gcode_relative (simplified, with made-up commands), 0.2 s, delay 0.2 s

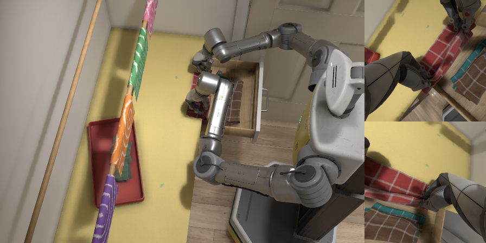R 535 -357 793, -40 4 -91, 91 -9 -40, 0, tips 17 44 135, 25 58 137, 7 57 136, -11 51 131. L 508 -174 796, -40 9 -91, -89 19 41, 0, tips 17 -40 135, 29 -52 135, 5 -57 137, -12 -51 131. Base. Camera 349 768 2441, 12 -46 -88, -97 -26 0

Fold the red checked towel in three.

T1 G91 G1 X7.3 Y1.4 Z-0.4 A-0.3 B-1.7 C0.7 S0.0
T2 G91 G1 X6.3 Y2.0 Z-1.9 A-0.5 B-2.2 C0.8 S0.0
